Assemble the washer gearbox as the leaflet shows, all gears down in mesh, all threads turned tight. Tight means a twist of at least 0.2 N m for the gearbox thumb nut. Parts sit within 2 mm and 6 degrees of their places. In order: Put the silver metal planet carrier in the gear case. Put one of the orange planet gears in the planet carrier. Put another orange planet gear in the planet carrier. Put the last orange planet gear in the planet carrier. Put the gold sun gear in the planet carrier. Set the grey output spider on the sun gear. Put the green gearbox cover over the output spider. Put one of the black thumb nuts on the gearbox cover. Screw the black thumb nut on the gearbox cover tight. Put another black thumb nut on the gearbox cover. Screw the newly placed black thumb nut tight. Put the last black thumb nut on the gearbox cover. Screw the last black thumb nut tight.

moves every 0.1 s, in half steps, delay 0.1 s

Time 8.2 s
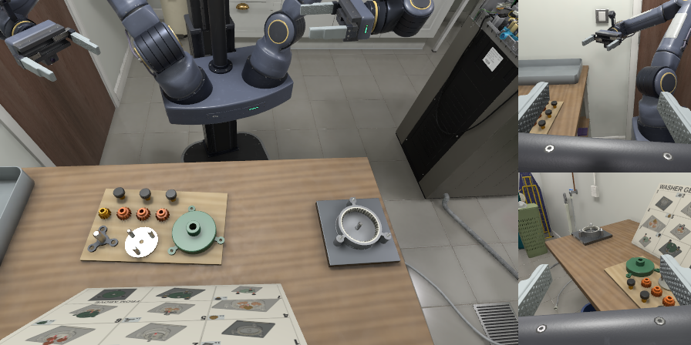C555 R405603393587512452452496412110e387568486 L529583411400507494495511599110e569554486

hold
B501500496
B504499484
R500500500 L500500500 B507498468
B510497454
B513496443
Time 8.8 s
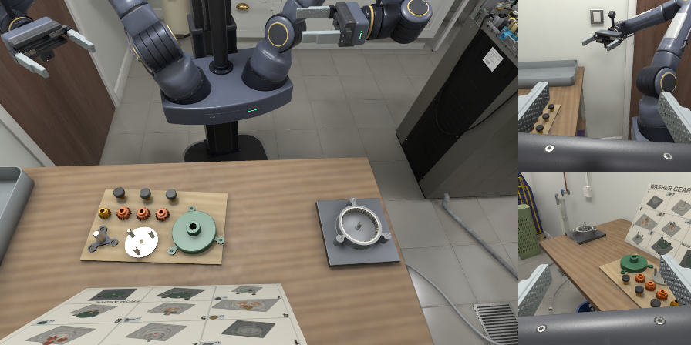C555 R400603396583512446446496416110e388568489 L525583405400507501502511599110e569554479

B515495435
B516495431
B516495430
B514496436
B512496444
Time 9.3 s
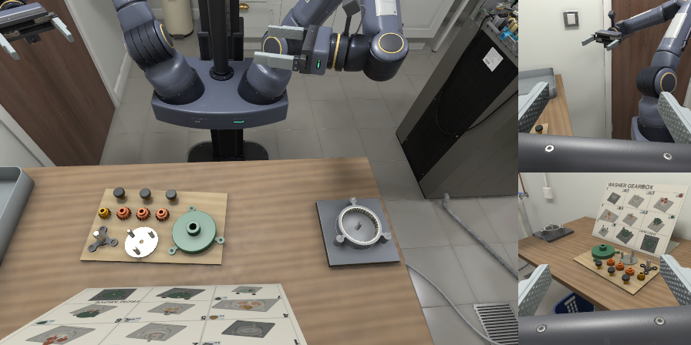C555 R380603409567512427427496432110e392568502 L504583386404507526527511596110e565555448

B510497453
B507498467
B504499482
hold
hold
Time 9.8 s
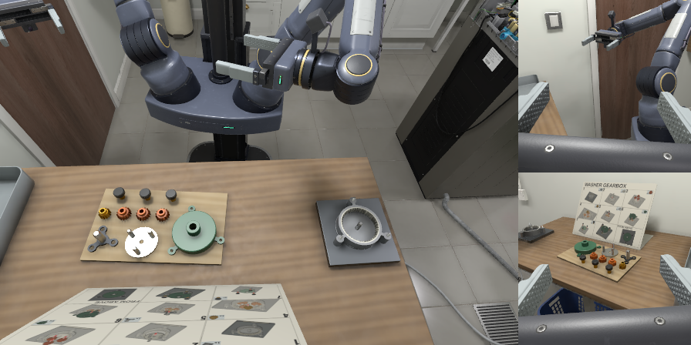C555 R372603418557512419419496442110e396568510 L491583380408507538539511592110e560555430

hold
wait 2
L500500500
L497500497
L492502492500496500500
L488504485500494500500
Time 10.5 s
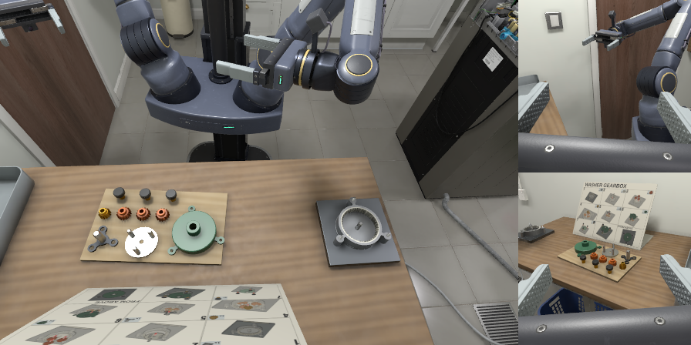C555 R372603418557512419419496442110e396568509 L491584379408507538538511592110e560555430

L481506476501492498500
L475510467501490498500
L470510465500488500500
L464510460502486499500e510512477
L459512453501482498500e512514474
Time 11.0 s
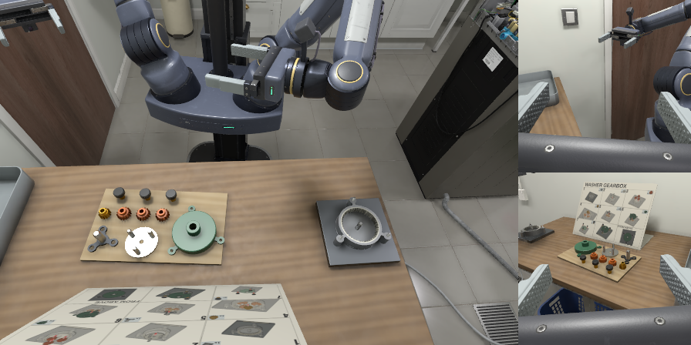C555 R372603418557512419419496442110e396568509 L485586372405508530531510595110e561556426

L457514445503480497500e509514471
L452514442504478499500e506516467
L448514437504476499500e505518465
L447514433506474498500e504520462
L442514430508472500500e503522458
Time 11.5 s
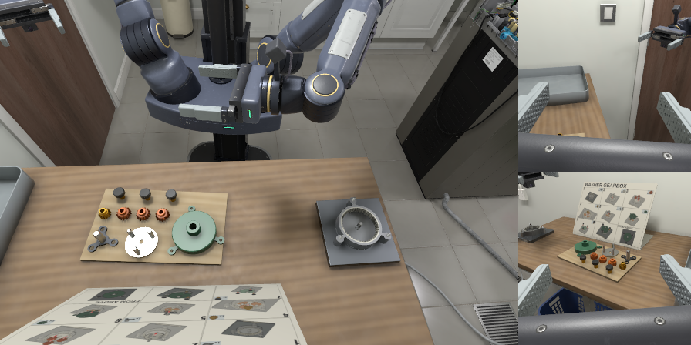C555 R372603418557512419419496442110e396568509 L472590357401508513513506599110e563561417

L442514429508470500500e500524454
L442516429510468499500e496526453
L444516430512468499500e493528452
L444518428515466500500e491530449
L444520430515464500500e486532448
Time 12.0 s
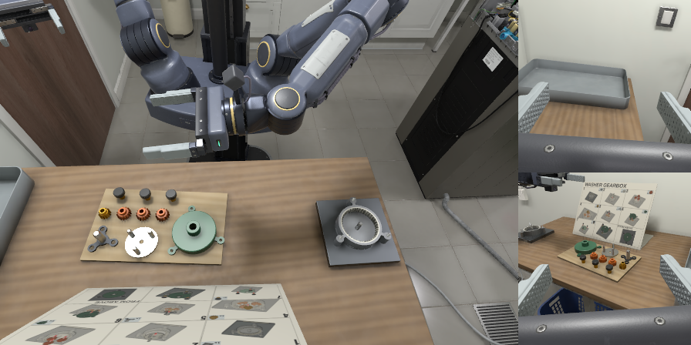C555 R372603418557512419419496442110e396568509 L456594338401509487486497599110e563568404

L448524435516464500500e482532449
L451526439518462499500e480534447
L457528445520462499500e476536448
L460534451522462498500
L465538455522462498500
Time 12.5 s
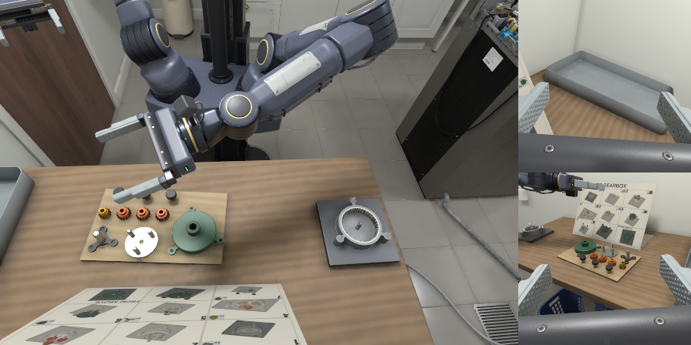C555 R372603417557512419419496442110e396568509 L442601320411514457455482587110e557577389

L470542465522464498500
L476544473524464496500e465542455
L480548480524464496500e460540459
L485550490523466494500e457538464
L489552499523466492500e456538466
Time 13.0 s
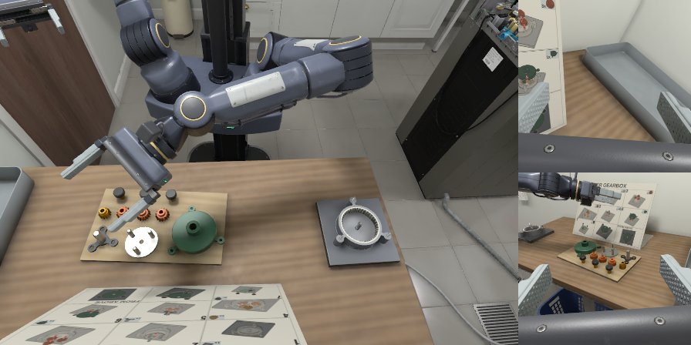C555 R372603417557512419419496442110e396568509 L434613311430529435428467561110e547588377

L495552505522468490500e457536470
L500554508522470488500e455536473
L506556513521472486500e456538474
L508554516516474483500e457538478
L511552520515478479500e456538481
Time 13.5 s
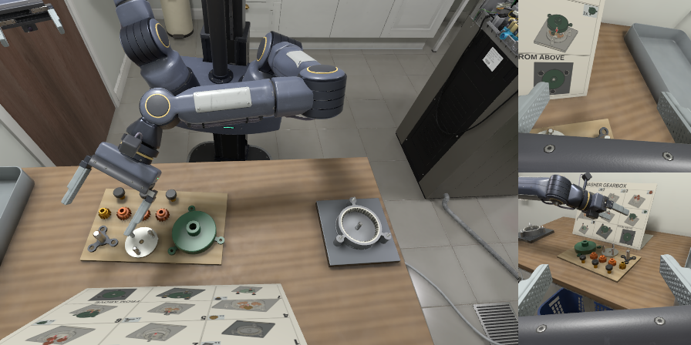C555 R372603417557512419419496442110e396568509 L432628312455550426411465531110e536598369

L515550519515480477500e459536484
L518546520512484476500e463532487
L518542522512488476500e466530490
L518538522511488478500e469530492
L516532523509490481500e471526493
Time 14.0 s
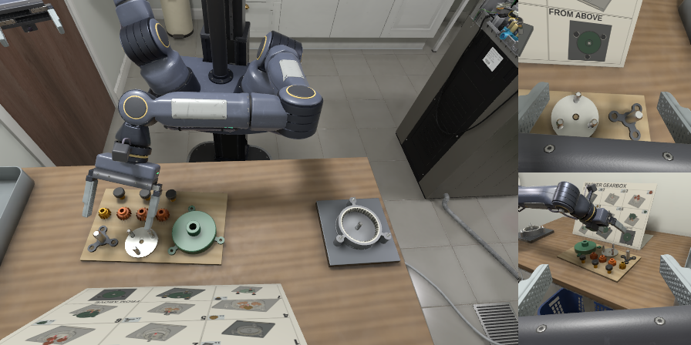C555 R372604417557512419419496442110e396568509 L435642317480566428402483511110e525608365

L516526521510492483500e478520495
L515522519509494485500e481518497
L510518516507496488500e485514498
L507510513504496491500e485514498
L506506509503498495500
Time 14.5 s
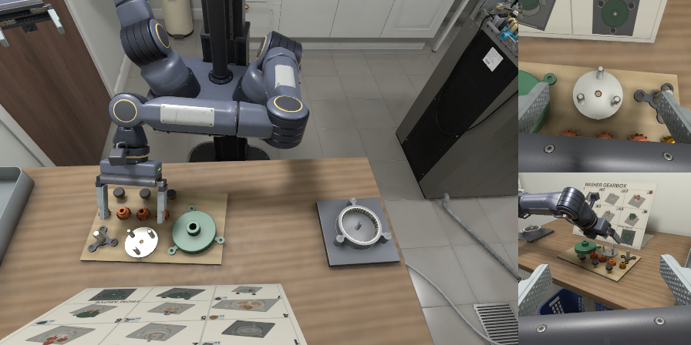C555 R372603417557512419419496442110e396568509 L439650322496574433400497503110e519613364

L505502505501500498500
L505500503
hold
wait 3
L503496503
hold
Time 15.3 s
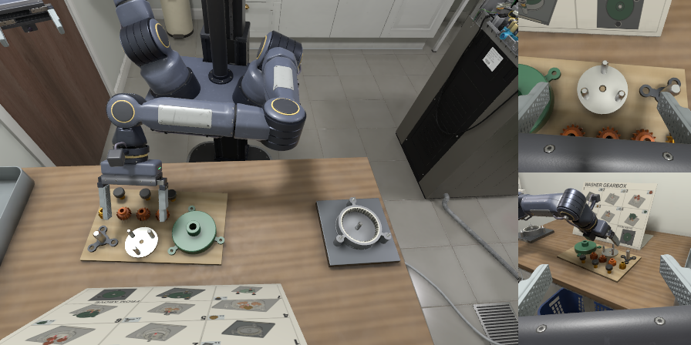C555 R372603417557512419419496442110e396568509 L440651323498575434400500503110e518615363

hold
hold
L503512495500498500462
L503524489
L502532485
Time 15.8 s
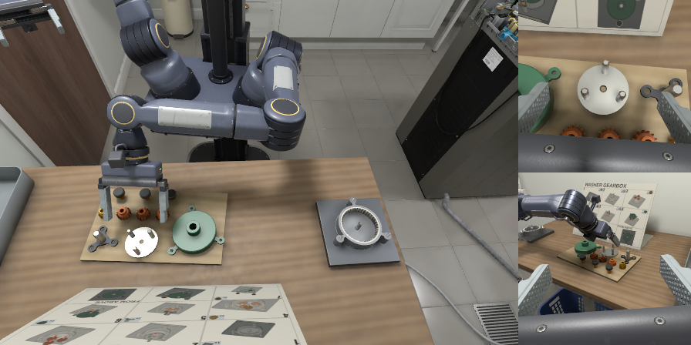C555 R372603417557512419419496442110e396568509 L440652322499575434400500502110e518615363

L502532485498500501500
L503528487
L503522489501500502460
L502514493500500500460
L501504498498500501460
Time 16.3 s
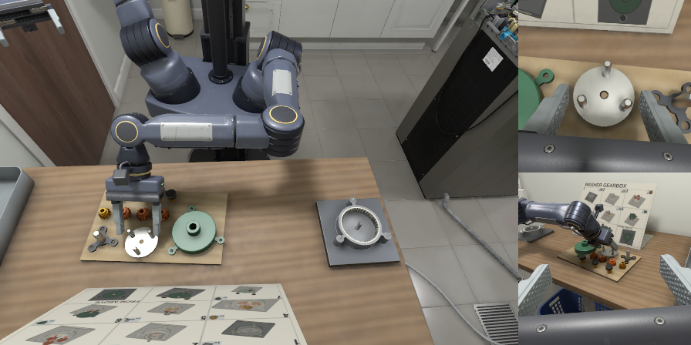C555 R372603417557512419419496442110e396568509 L440660318499575434400500501063e518619363

L502500501500500500460
L502500501500500500490
L502500501500500500490
L502500501500500500490
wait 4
L502476501
L505450503
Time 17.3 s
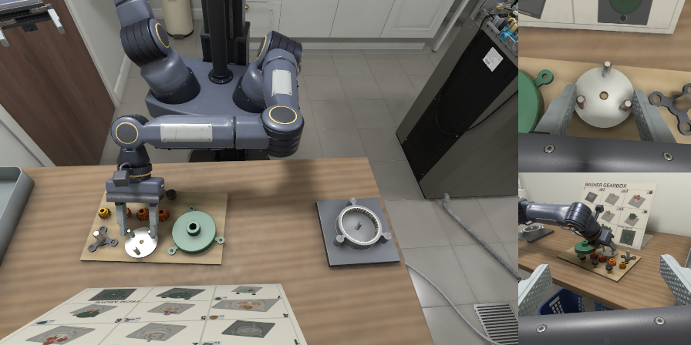C555 R372604417557512419419496442110e396568509 L440660318499575434400500501056e518620363

L524428504e518468504
L547422506e543466505
L578446506e570474506
L600476509500498500500e589488509
L614490509500496500500e604494516
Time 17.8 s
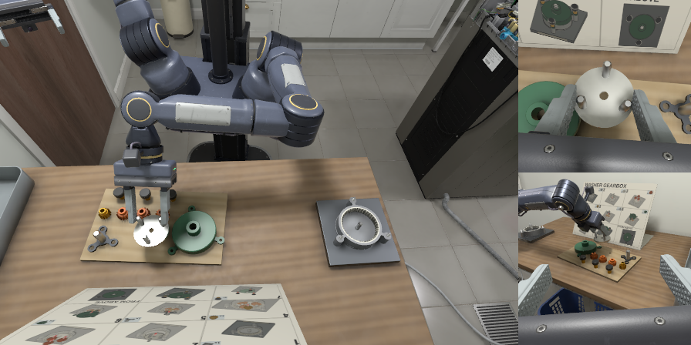C555 R372603417557512419419496442110e396568509 L452645319499575433400500501056e527612364

L613494511500496500500e603500522
L613496511
L613496511500498500500
L613494511500496500500e601502546
L613494511e597504553
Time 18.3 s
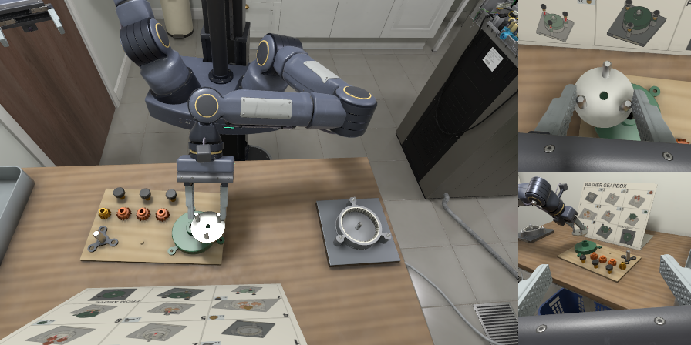C555 R372603417557512419419496442110e396568509 L483644321501575433400500499056e556611371

L610496510e593504560
L612494510500498500500e588508566
L613494511500496500500e584506573
L613494511e577506579
L611496512500498500500e569512581
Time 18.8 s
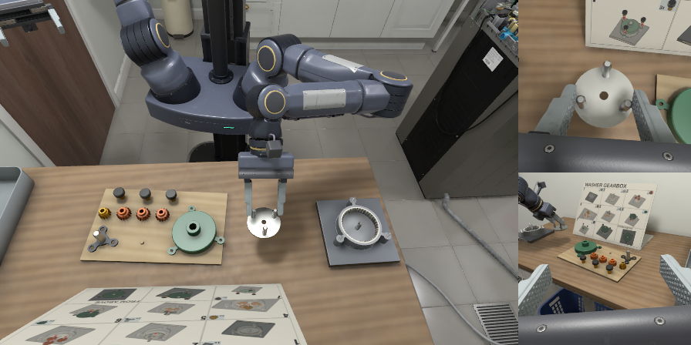C555 R372603417557512419419496442110e396568509 L513642324502575433400500496056e581613388

L610494510500496500500e563516583
L610494510e553516581
L612494510499498498500e549520584
L612496510499498498500e540518582
L608498511500496500500e533518578
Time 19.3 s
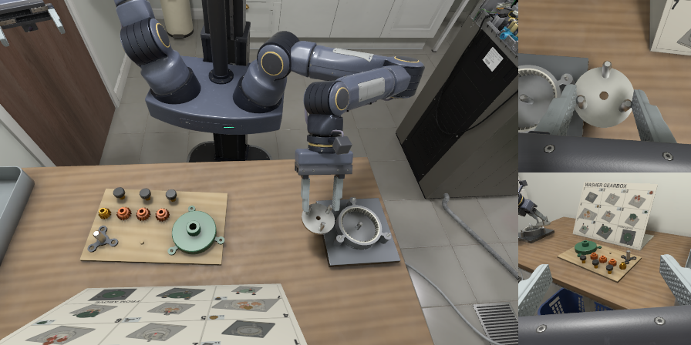C555 R372603418557512419419496442110e396568509 L544641326504575434400500494056e598617411

L602508510e527528571
L591520509e520534561
L566524505499498498500
L540522504
L519512501
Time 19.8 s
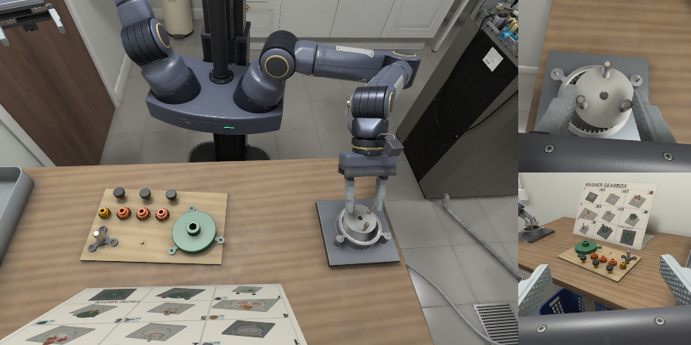C555 R372603418557512419419496442110e396568509 L567645328505575434400500492056e605624428

L504502501
L499498502500498500500
hold
hold
L500500500
hold
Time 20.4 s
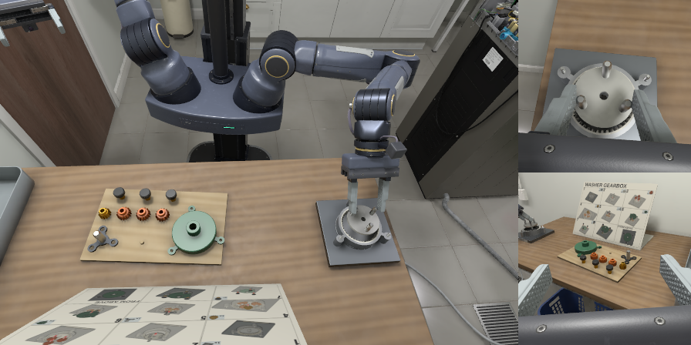C555 R372603418557512419419496442110e396568509 L569647328506575434400500491056e605625430

L500504500
L499516498498500501500
L499526498
L500526500
L498522501
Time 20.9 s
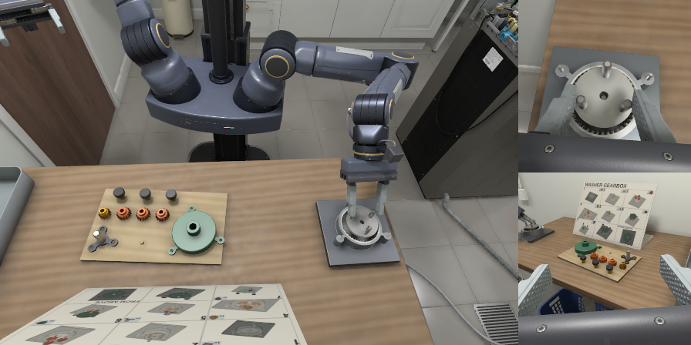C555 R372603418557512419419496442110e396568509 L569650328506574433400500491056e605627430

L498522501
L499520502e501522504
L501518502e501522504
L500512500e501512502
Le500502500
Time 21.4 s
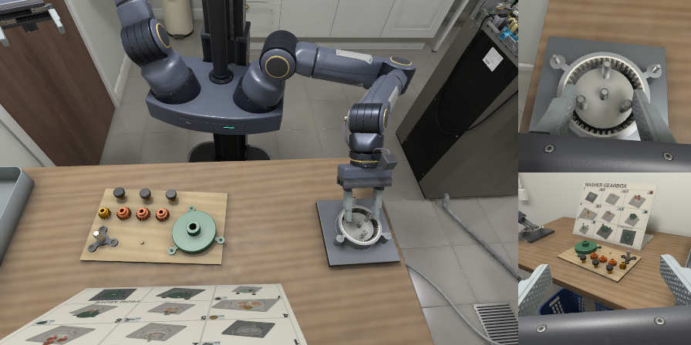C555 R372603418557512419419496442110e396568509 L569656328506574433400500491056e605632431

L498500501
hold
hold
L500500500501500502510
hold
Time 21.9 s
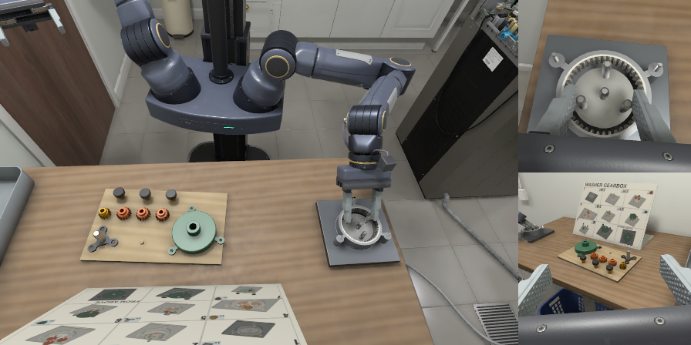C555 R372603418557512419419496442110e396568509 L569657328506574433400500491056e605632431

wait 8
L498500501
hold
hold
hold
L498478501
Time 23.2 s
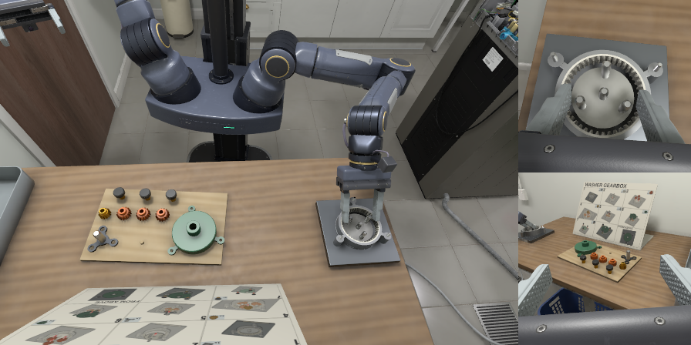C555 R372603418557512419419496442110e396568509 L569657327505574433400499491066e605632431

L494454500500500500465
L474440503500502500500
L450444505500506500500
L421464506499508498500e489474459
L401488510501508498500e483480444
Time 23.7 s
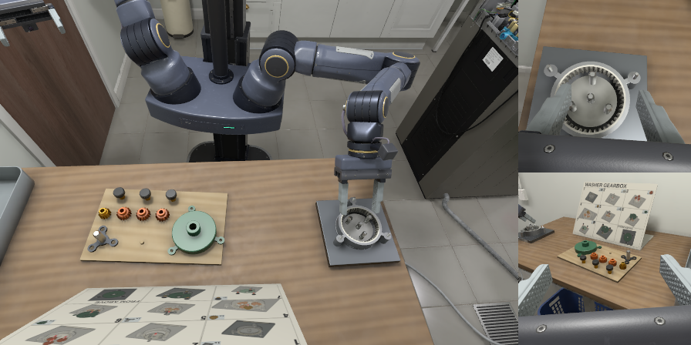C555 R372603418557512419419496442110e396568509 L563646328504574433400499493062e605624428

L395498509502508499500e483484443
L395500509501510502500e478484442
L393500510501510502500e470482433
L393498512500510500500e463478429
L395498511500510500500e456480427
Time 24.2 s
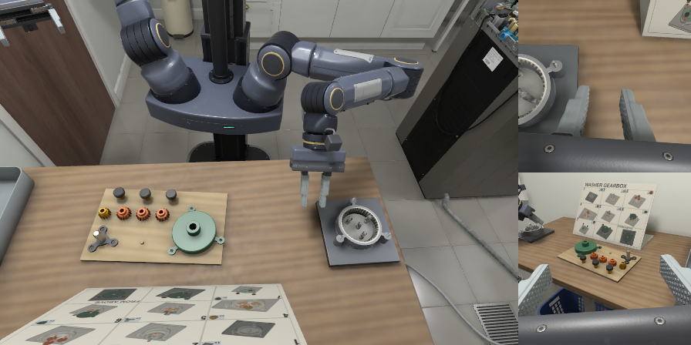C555 R372603418557512419419496442110e396568509 L535645330499575433400500502031e599619411

L393500512500510500500e448484423
L393500510500510500500e442484422
L395500509500510500500e437484426
L397498511502510499500e432484429
L395498511502510501500e424486431
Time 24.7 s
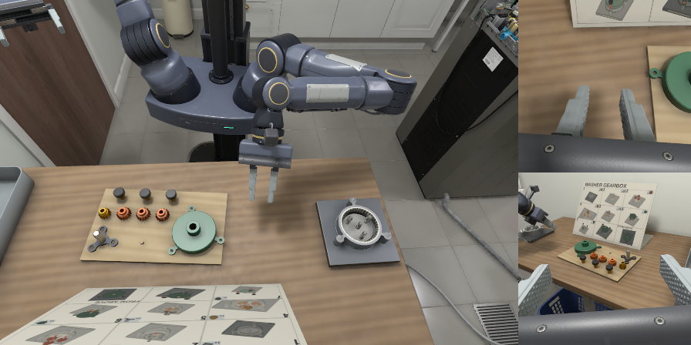C555 R372603417557512419419496442110e396568509 L506645333493575434401501511031e584614391

L395498511501508502500e417488435
L395500511500508500500e414490440
L395500511500510500500e411492447
L393498512500510500500e407494452
L393498512500510500500e406496459
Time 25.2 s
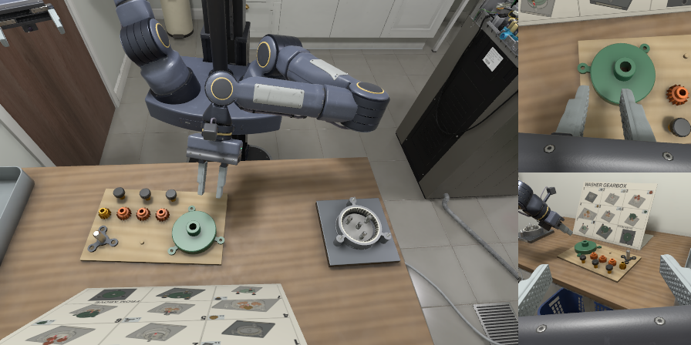C555 R372603417557512419419496442110e396568509 L477645336488575435402500519031e561611374

L397504509501510502500e406500467
L414524502501512502500e427514476
L434542495500512500500e452526482
L464542491500510500500e477528490
L488534493501508502500
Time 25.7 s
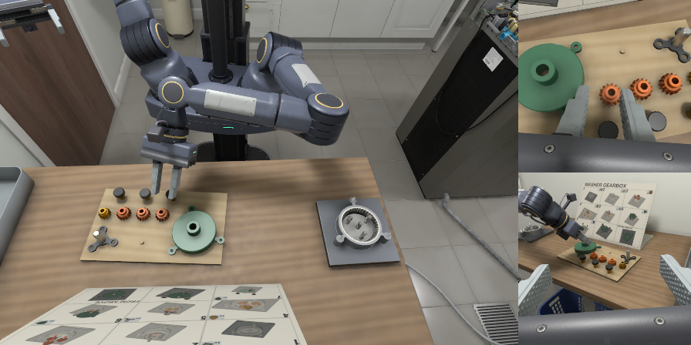C555 R372603417557512419419496442110e396568509 L451650337482576437404501528031e539613365

L499518496
L502504499
hold
hold
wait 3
L505498503
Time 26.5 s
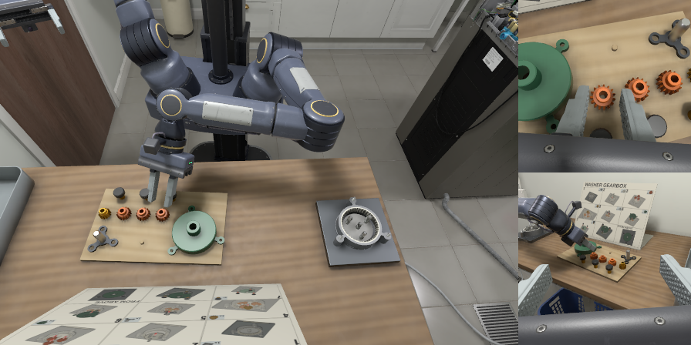C555 R372603417557512419419496442110e396568509 L449655335479576438405500532031e539616365

hold
hold
L501498502
hold
L499506498
L497520490498498501500
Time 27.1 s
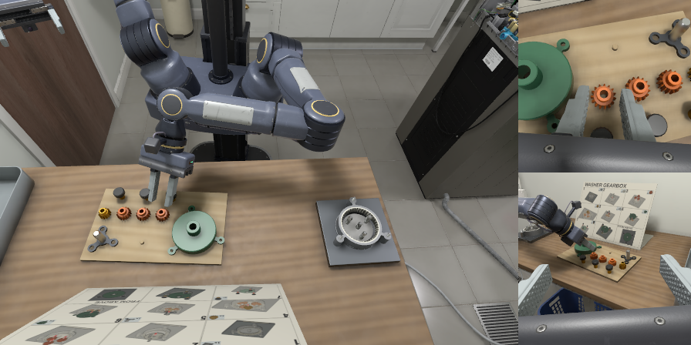C555 R372603417557512419419496442110e396568509 L449655336479576438405500532031e539616365

L496530485
L494532485
L497524490500500500469
L499510496
L501502498
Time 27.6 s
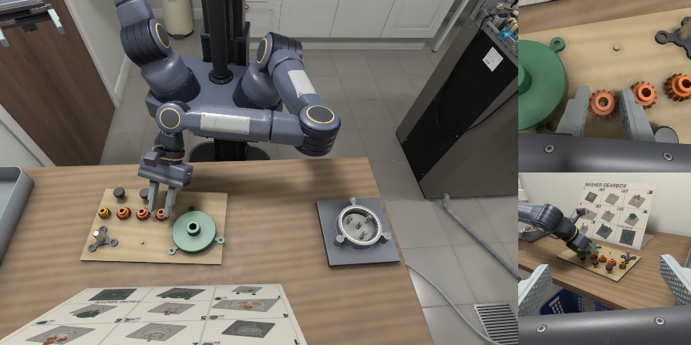C555 R372603417557512419419496442110e396568509 L448662332480575438405500531031e538620364

hold
hold
hold
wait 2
L503478503
L505454503e499480502
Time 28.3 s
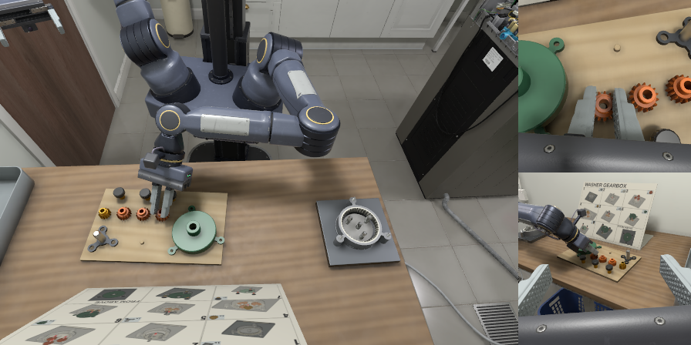C555 R372603417557512419419496442110e396568509 L448662331480575438405500531017e538620364

L518432499500498500500e514470507
L538424496500496500500e530460513
L569444494500494500500e553472519
L593474492500492500500e575488526
L605488489500490500500e587496533
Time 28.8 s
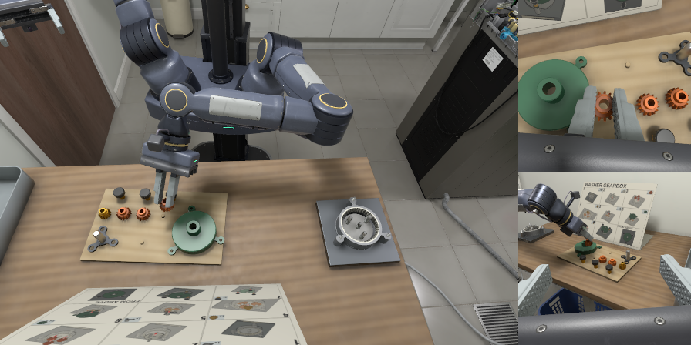C555 R372604417557512419419496442110e396568509 L456647331481576437404500528017e545613367

L607492488500490500500e589500539
L609494490500490500500e587500545
L607494490500490500500e581502549
L607494490500490500500e576506552
L607494488499490498500e573502557
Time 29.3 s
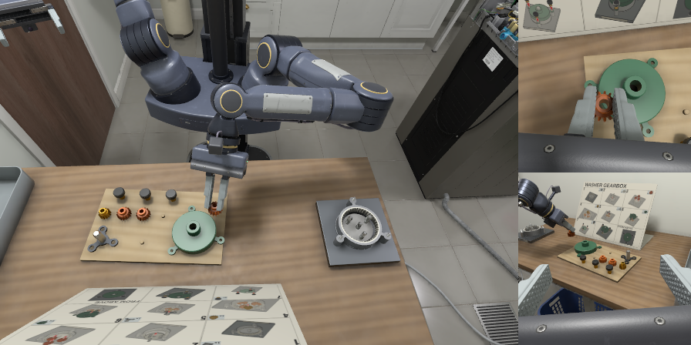C555 R372603418557512419419496442110e396568509 L485645327487576436402500519017e569613378

L607494488500488500500e568502561
L605494489500488500500e562508560
L607492488500490500500e558510563
L609494490500490500500e552510565
L607494490500490500500e548510566
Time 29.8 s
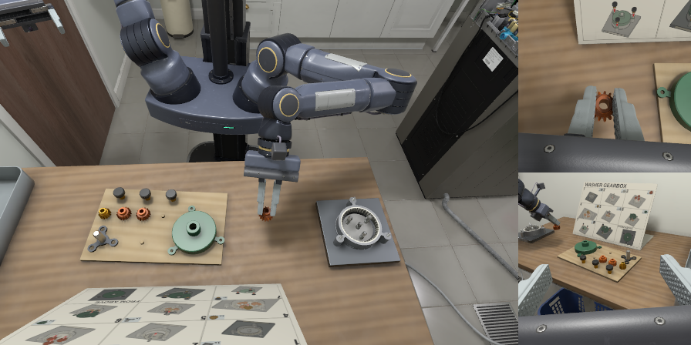C555 R372603417557512419419496442110e396568509 L514644324493576435400500510017e587614395

L607494488500490500500e541512562
L605492489499490498500e533510555
L605494489499488498500e531512554
L605496491500488500500
L603498489500490500500
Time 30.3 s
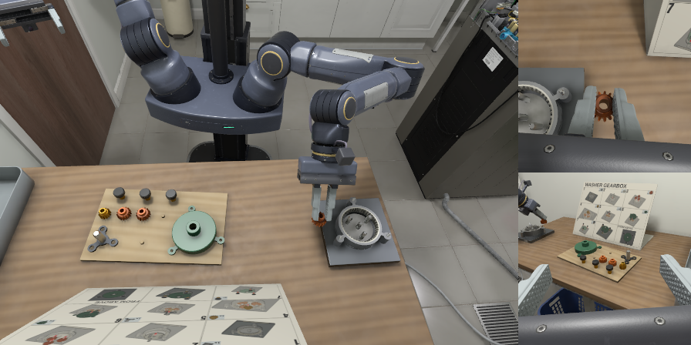C555 R372603418557512419419496442110e396567509 L544642320500576435400500500017e598617411

L596508489498490501500
L583520493498490501500e515526533
L563526496500492500500
L538520496499494498500
L516512498
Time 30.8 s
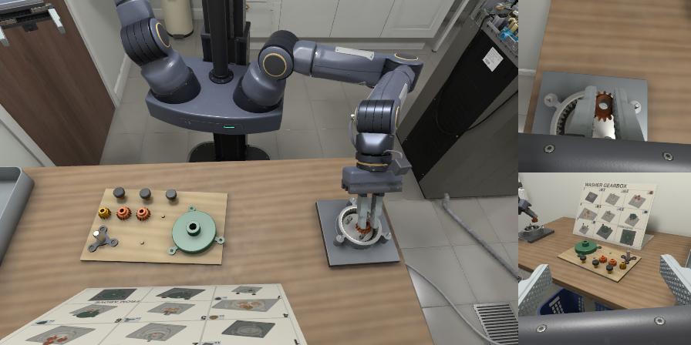C555 R372603418557512419419496442110e396567509 L568646318505575435400499491017e603622421

L504502501500498500500
hold
hold
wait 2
L498500501
L496500499
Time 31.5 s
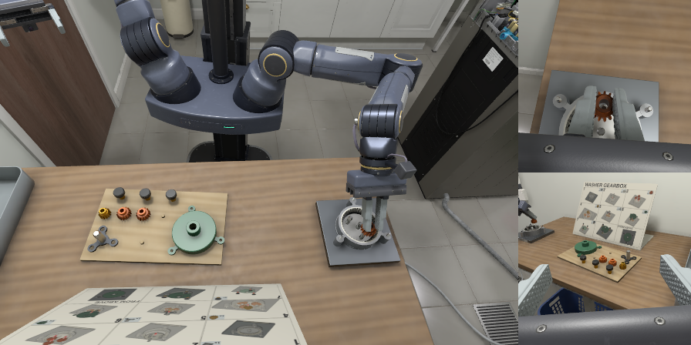C555 R372603418557512419419496442110e396567509 L570647317507575435401500489017e603622422

hold
hold
L501498502
hold
L501504502
L501518502
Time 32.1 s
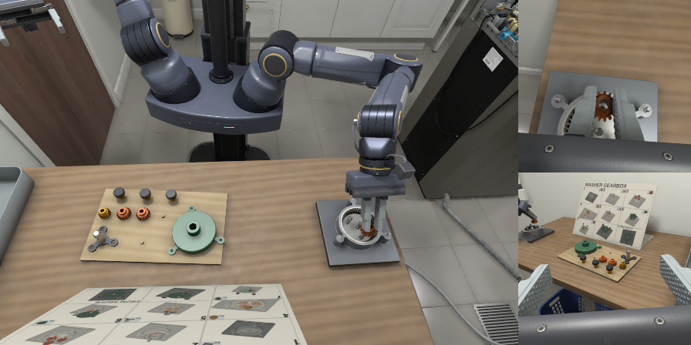C555 R372603418557512419419496442110e396567509 L569647317507575435401500489017e603622421

L501526502
L500526500
L498522501
L499520502
L501518502
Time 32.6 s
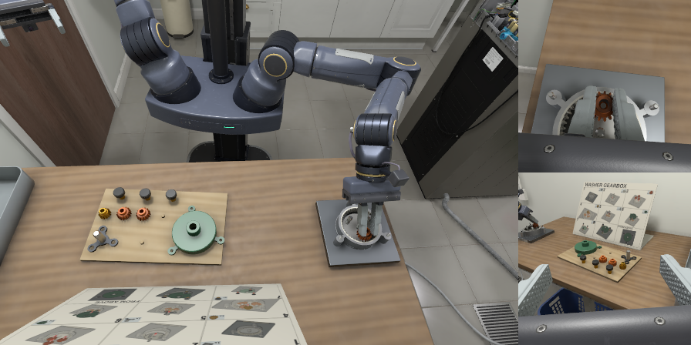C555 R372603418557512419419496442110e396567509 L569654317507575435401500489017e603625422

L501518502e499520498
L500512500e499514498
L500506500
hold
hold
L499498502500500500510
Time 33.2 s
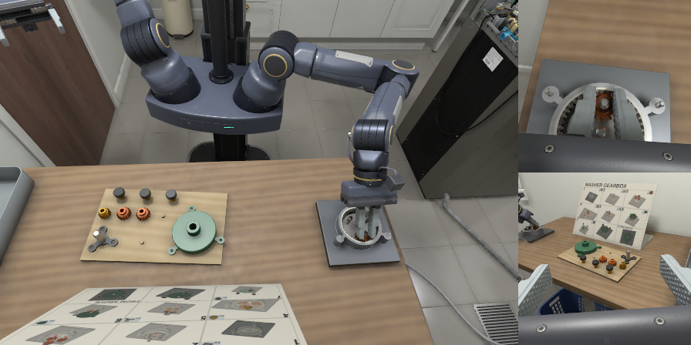C555 R372603418557512419419496442110e396568509 L570657317507575435401500489017e603628422

L499498502500500500506
hold
hold
hold
L500500500
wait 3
L501476502
L496454501500502500508
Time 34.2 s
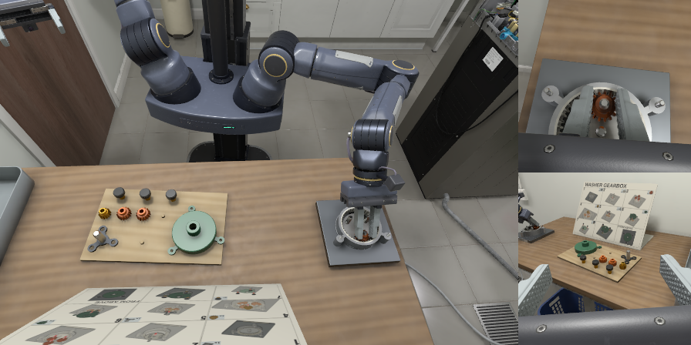C555 R372603418557512419419496442110e396568509 L570657317507575435401500489023e603628422

L474442505500504500500
L446444508500506500500e489468476
L419462513500510500500e488478470
L403488515500512500500e487488466
L397498517500512500500e483492459
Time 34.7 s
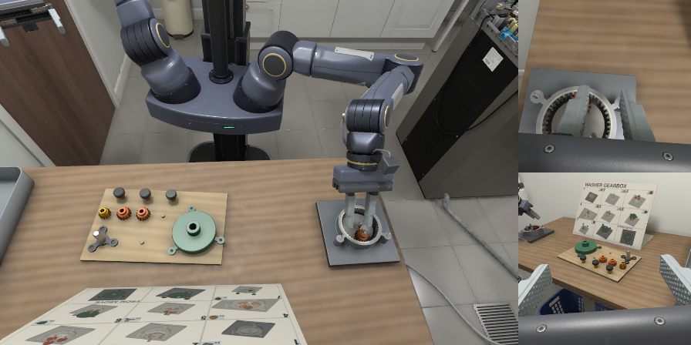C555 R372603418557512419419496442110e396567509 L559645319503575434400500494031e602621418

L394500516500514500500e477488452
L394500516500514500500e475484451
L393500518500514500500e469488444
L391498519500514500500e463490439
L393498518500514500500e456488437
